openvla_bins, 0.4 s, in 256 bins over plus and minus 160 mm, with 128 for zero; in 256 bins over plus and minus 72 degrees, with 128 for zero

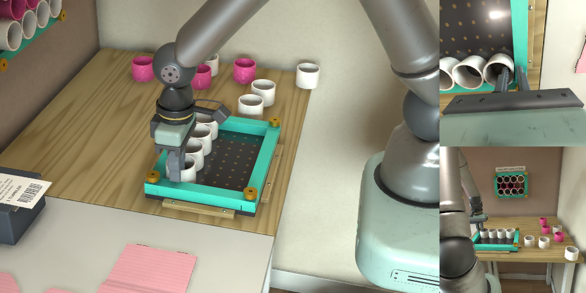R -81 47 1178, -2 83 55, -23 53 -81, 16. Camera 747, 3 -83 -55

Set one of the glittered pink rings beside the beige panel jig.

128 117 123 128 128 128 36
